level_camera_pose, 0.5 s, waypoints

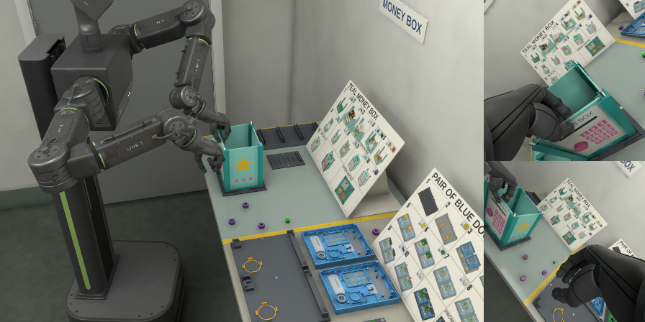R -104 834 1150, 0 100 0, 90 0 44, 15, tips 13 25 104, 20 53 106, 5 53 105, -9 34 56, -18 33 50. L -83 926 1437, 8 100 1, -95 8 -29, 0, tips 12 -32 104, 20 -43 105, 5 -45 104, -8 -36 47, -18 -35 42. Base. Camera 1092, -1 58 82, 100 2 0
R474709537500600500590500544015t500500500i500500500m500500500r500500500l500500500 L479731609508600501405508471000t500500500i500500500m500500500r500500500l500500500 B500500500

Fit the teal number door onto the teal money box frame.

R474709537500600500590500544016t500499500i500502500m500502500 L480732609508600501405508471000t501491497i498506498m500503498r500501501
